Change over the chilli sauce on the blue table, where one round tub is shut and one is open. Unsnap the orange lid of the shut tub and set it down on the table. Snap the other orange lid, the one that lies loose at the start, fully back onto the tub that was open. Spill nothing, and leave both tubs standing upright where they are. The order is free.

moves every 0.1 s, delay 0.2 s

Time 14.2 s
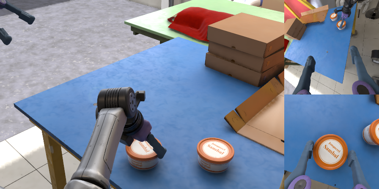C531 R504645419529588538581499442097e470609321 L418581467575566488471517406100e320589508

hold
R500506500
R500500500
R500496499
R500494500
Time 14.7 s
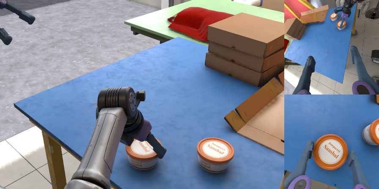C531 R504645419528588538581499442097e470609321 L418581467574566488470517406100e320589508

R500494501
hold
hold
hold
hold
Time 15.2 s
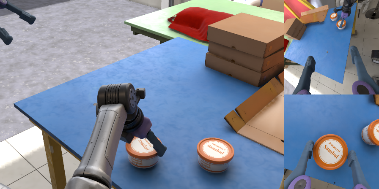C531 R504643419529588537581498442097e471608322 L418581467574566488470517406100e321589508

hold
hold
hold
hold
hold
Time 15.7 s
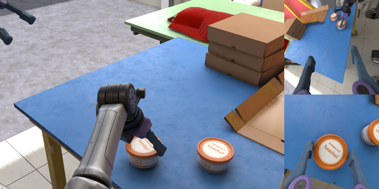C531 R504643419529588537581498442097e471608322 L418581467574566488470517406100e320589508

R500502500
R500504500
R499504500
R500502500500500500514
R500501500
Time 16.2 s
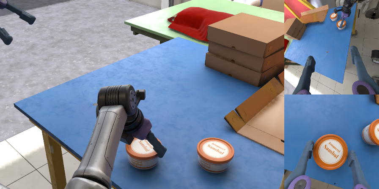C531 R504644419529588537581498442097e470609322 L418581467574566488470517406100e320589508

hold
hold
hold
hold
hold
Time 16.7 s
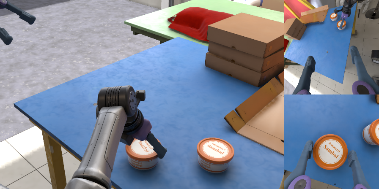C531 R504645419529588537581498442100e470609322 L418581467574566488470517406100e320589508

hold
hold
hold
hold
hold
